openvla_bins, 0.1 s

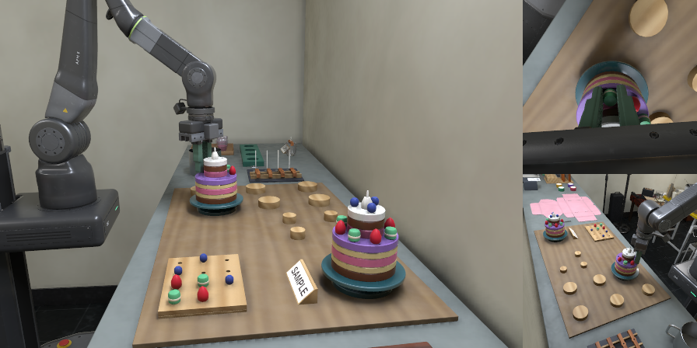R -150 -19 1033, 0 97 26, 61 -20 77, 17. Base. Camera 357, 0 -97 -25

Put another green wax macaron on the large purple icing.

128 128 128 128 128 128 74 128 128 128
